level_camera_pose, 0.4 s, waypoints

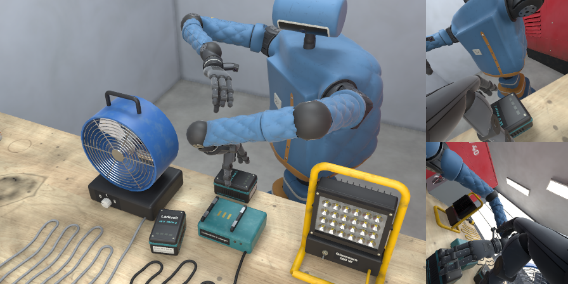R 3 707 1137, -7 73 -67, 26 -64 -72, 96, tips 17 -11 122, 29 104 124, 6 105 125, -18 105 121. L 43 858 1011, 19 98 -10, -44 0 -90, 96, tips 16 11 122, 29 -105 124, 6 -105 125, -18 -105 121. Camera 943, -2 60 80, 100 3 0
R501677534493573433526436428096t500500500i500500500m500500500r500500500 L511714503519598490456500410096t500500500i500500500m500500500r500500500

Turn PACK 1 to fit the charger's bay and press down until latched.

Rt500499500r500500501 L511720502518598491456500410084t500489502i500505501m500505500r501506500
